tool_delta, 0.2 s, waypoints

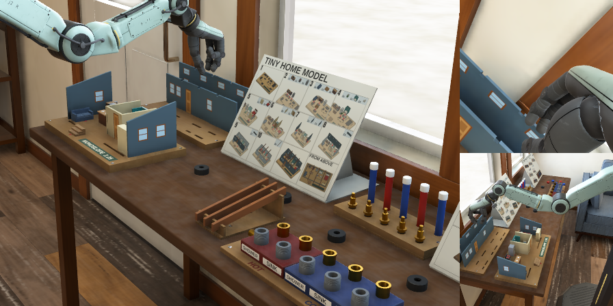R -64 552 2185, 9 99 6, 68 -11 73, 17, tips 19 38 149, 30 75 150, 8 75 150, -13 48 79. Base. Camera 721, 1 36 93, 100 -2 0

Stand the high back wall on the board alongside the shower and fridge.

R510530504499500515499t500500500r500500500
